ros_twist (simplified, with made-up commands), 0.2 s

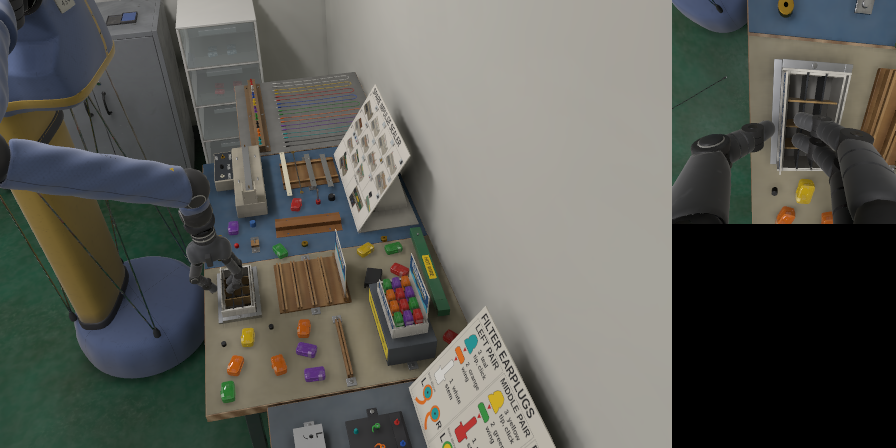R 541 -535 53, 6 1 -100, 98 18 6, 23, tips 0 -23 176, 15 22 178, -15 22 178. Base. Camera 889 -1562 1188, -2 74 -67, 100 0 -3

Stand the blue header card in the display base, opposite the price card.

twist: {linear: {x: 0.001, y: -0.001, z: 0.003}, angular: {x: 0.00, y: 0.00, z: 0.00}}
gripper: {position: 0.023}
thumb: {thumb_x: 0.000, thumb_y: 0.000, thumb_z: 0.000}
index: {index_x: 0.000, index_y: 0.000, index_z: 0.000}
middle: {middle_x: 0.000, middle_y: 0.000, middle_z: 0.000}
cmd_vel: {linear: {x: 0.000, y: 0.000}, angular: {z: 0.00}}
